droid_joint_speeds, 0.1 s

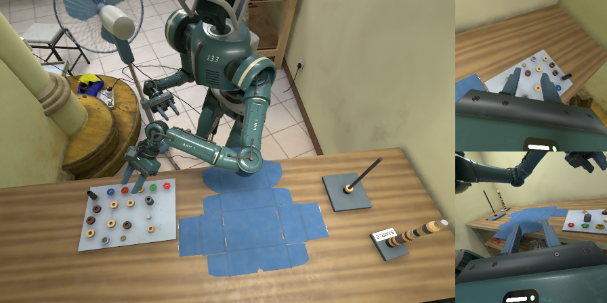R joints -12 13 -8 128 -87 70 -65, 303 -18 162, 11 99 1, 99 -11 1, 42. L joints 72 41 -65 104 34 -84 -116, 610 203 234, 76 11 -64, 15 -99 1, 42. Torso joints 382. Base. Camera 609 661 967, -38 -39 -84, -74 68 1

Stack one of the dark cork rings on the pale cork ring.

[0.00, 0.00, 0.00, 0.00, 0.00, 0.00, 0.00, 0.62, -0.05, -0.02, -0.03, -0.09, -0.06, 0.10, -0.01, 0.62, -0.001, 0.000, 0.000, 0.00]
